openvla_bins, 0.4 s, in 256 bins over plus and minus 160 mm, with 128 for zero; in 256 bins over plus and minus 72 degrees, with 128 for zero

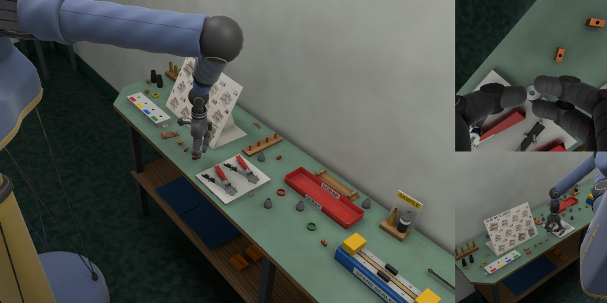R -111 4 1722, -2 78 63, 20 -61 77, 6, tips 0 -16 159, 15 12 160, -15 12 161. Base. Camera 1163, 2 -78 -63

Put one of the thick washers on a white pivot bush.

183 166 74 128 147 144 0 128 128 128 128 128 128 128 128 128 128 128 128
